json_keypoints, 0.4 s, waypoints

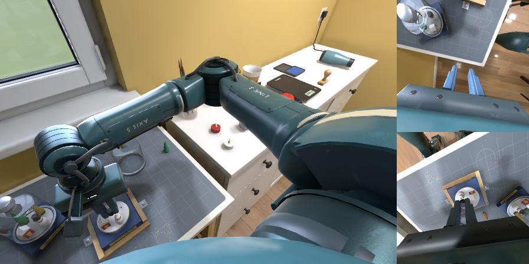R 359 2 114, 1 1 -100, 15 99 1, 11. L 346 256 197, 0 0 -100, -100 -3 0, 26. Base. Camera 94 -50 530, 57 -44 -69, -61 -79 0
{"right": {"points": [358.1, 0.7, 233.7, 356.6, -13.8, 113.6, 361.3, 17.1, 113.9]}, "left": {"points": [346.0, 255.6, 317.1, 323.3, 254.9, 197.1, 369.0, 256.5, 197.1]}, "base": [0.0, 0.0, 0.000]}

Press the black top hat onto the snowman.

{"right": {"points": [357.1, -3.6, 222.3, 356.4, -12.6, 102.2, 359.5, 7.2, 102.4]}, "left": {"points": [346.0, 255.6, 316.9, 323.2, 254.9, 196.9, 369.0, 256.5, 196.9]}}
